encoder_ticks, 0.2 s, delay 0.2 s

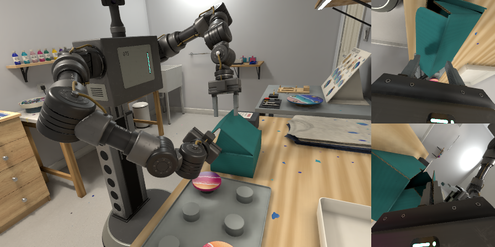R joints 77 44 -114 82 13 58 -73, 537 -144 128, -16 98 -12, -79 -5 61, 5. L joints 112 3 -115 89 -45 14 -85, 564 -53 182, 15 -33 -93, 99 6 14, 63. Torso joints 724. Base. Camera 816 -762 449, -48 80 -37, 87 49 -8
2930,2546,746,2987,2196,2704,1220,5,3324,2078,736,3066,1531,2202,1084,63,724,0,0,2048

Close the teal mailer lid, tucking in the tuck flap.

2933,2547,743,2989,2195,2699,1217,5,3299,2064,727,3052,1541,2179,1077,63,724,0,0,2048
